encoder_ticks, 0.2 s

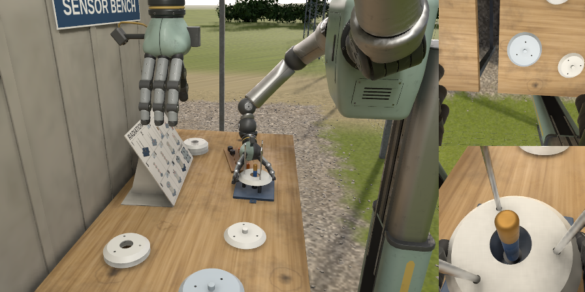R joints 42 64 -87 89 -46 35 91, 329 -246 56, -21 77 -60, 96 27 1, 119, tips 0 -70 146, 23 78 145, 0 67 147, -23 79 145. L joints 156 51 -140 113 -84 36 -134, 448 352 496, 0 0 -100, 0 -100 0, 126, tips 0 76 145, 23 -74 147, 0 -74 147, -23 -74 147. Torso joints 939. Base. Camera 263 936 660, 16 -91 -38, -99 -17 0
2525,2779,1058,3056,1522,2444,3082,119,0,-70,146,23,78,145,0,67,147,-23,79,145,3824,2628,457,3330,1095,2459,526,126,0,76,145,23,-74,147,0,-74,147,-23,-74,147,939,0,0,2048

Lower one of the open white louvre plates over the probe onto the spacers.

2521,2770,1056,3044,1526,2442,3077,104,0,-45,150,23,79,145,0,28,150,-23,78,145,3824,2629,457,3330,1095,2459,526,126,0,76,145,23,-74,147,0,-74,147,-23,-74,147,939,0,0,2048
